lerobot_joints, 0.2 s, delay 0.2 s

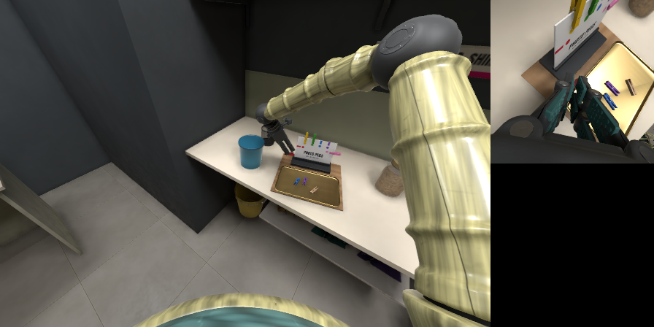R joints 123 7 32 82 112 76 131, 868 -155 121, 8 -56 -82, -98 -18 3, 7. Torso joints 636. Camera 135 6 623, 77 6 -64, 8 -100 0
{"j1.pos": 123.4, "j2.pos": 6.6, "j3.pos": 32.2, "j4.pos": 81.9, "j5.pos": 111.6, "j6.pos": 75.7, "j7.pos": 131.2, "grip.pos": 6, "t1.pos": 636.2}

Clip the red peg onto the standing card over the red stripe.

{"j1.pos": 113.6, "j2.pos": -1.0, "j3.pos": 28.5, "j4.pos": 55.6, "j5.pos": 120.8, "j6.pos": 94.0, "j7.pos": 136.7, "grip.pos": 0, "t1.pos": 636.2}
